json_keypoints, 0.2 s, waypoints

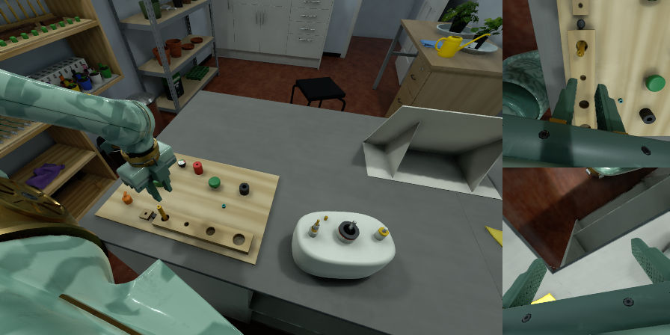R 305 -290 188, 0 0 -100, 0 100 0, 110. L 276 412 160, 0 0 -100, 100 7 0, 24. Base. Head 35 47. Camera 141 45 598, 56 39 -74, 57 -82 0
{"right": {"points": [305.3, -289.9, 308.4, 305.2, -354.9, 188.4, 305.1, -224.9, 188.4]}, "left": {"points": [276.2, 413.0, 279.8, 297.7, 414.0, 159.7, 253.6, 411.0, 159.9]}, "base": [0.0, 0.0, 0.000], "head": [0.610, 0.826]}

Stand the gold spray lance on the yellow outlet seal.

{"right": {"points": [305.2, -289.5, 308.8, 305.1, -354.5, 188.8, 305.0, -224.5, 188.7]}, "left": {"points": [259.5, 435.7, 261.5, 281.0, 436.5, 141.4, 236.9, 433.4, 141.6]}, "base": [0.0, 0.1, 0.000]}
